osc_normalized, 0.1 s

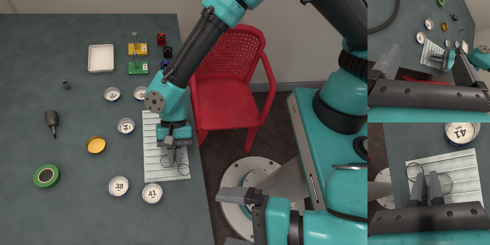R 585 71 27, -10 69 -72, 99 13 -1, 9. L 486 249 201, 84 -18 -51, 20 -77 60, 94. Camera 601 294 631, -6 -50 -87, -100 -3 8

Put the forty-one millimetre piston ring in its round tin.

[0.000, 0.000, 0.000, 0.000, 0.000, 0.000, 0.80, 0.000, 0.000, 0.000, 0.000, 0.000, 0.000, -1.00]
